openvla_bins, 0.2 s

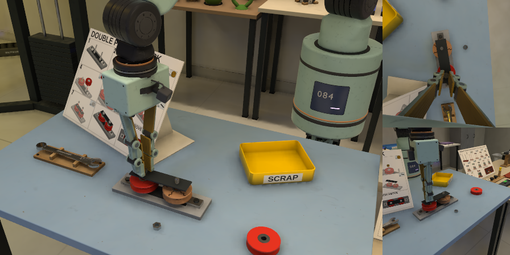R -114 85 923, 0 86 52, -67 38 -64, 16. Camera 635, 0 -86 -52

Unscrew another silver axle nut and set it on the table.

128 128 128 128 73 95 15
